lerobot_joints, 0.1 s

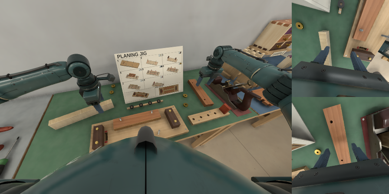R joints 79 39 -81 48 82 -85 0, 601 -382 83, 2 1 -100, 16 -99 0, 69. L joints 76 56 -78 120 83 -95 -12, 392 218 131, 1 1 -100, -96 -26 -1, 68. Torso joints 435. Base. Head 0 49. Camera 107 0 511, 66 0 -75, 0 -100 0
{"right_j1.pos": 78.9, "right_j2.pos": 39.3, "right_j3.pos": -80.6, "right_j4.pos": 48.5, "right_j5.pos": 82.3, "right_j6.pos": -84.9, "right_j7.pos": -0.2, "right_grip.pos": 63, "left_j1.pos": 76.4, "left_j2.pos": 55.6, "left_j3.pos": -78.3, "left_j4.pos": 119.8, "left_j5.pos": 82.7, "left_j6.pos": -94.5, "left_j7.pos": -11.7, "left_grip.pos": 62, "t1.pos": 435.4, "forward.pos": 0.0, "left.pos": 0.0, "turn_left.pos": 0.0, "pan.pos": 0.0, "tilt.pos": 48.7}

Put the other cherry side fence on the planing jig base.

{"right_j1.pos": 75.3, "right_j2.pos": 38.1, "right_j3.pos": -80.4, "right_j4.pos": 46.2, "right_j5.pos": 81.6, "right_j6.pos": -81.6, "right_j7.pos": -1.0, "right_grip.pos": 63, "left_j1.pos": 76.4, "left_j2.pos": 55.6, "left_j3.pos": -78.3, "left_j4.pos": 119.8, "left_j5.pos": 82.7, "left_j6.pos": -94.5, "left_j7.pos": -11.6, "left_grip.pos": 62, "t1.pos": 435.4, "forward.pos": 0.0, "left.pos": 0.0, "turn_left.pos": 0.0, "pan.pos": 0.0, "tilt.pos": 48.7}
